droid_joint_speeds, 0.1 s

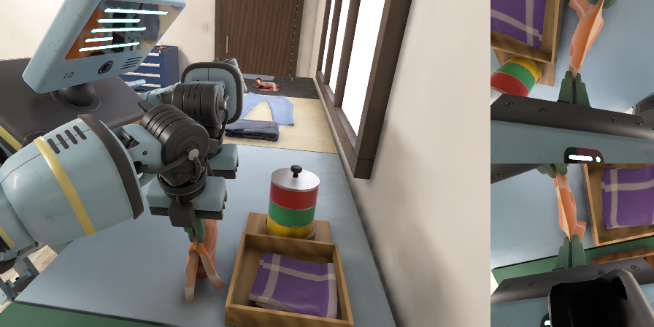R joints 136 39 -83 99 112 -87 -42, 508 -120 152, -3 32 -95, 97 25 6, 3. L joints 148 2 -95 80 111 -103 2, 483 -16 158, 2 22 -97, -96 -26 -8, 3. Torso joints 315. Base. Camera 745 -524 498, -33 85 -41, 92 38 5

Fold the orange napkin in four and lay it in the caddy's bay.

[-0.14, -0.37, -0.05, -0.65, -0.30, 0.09, -0.27, 0.97, -0.18, -0.07, -0.15, -0.54, -0.39, 0.05, -0.49, 0.97, 0.000, 0.000, 0.000, 0.00]
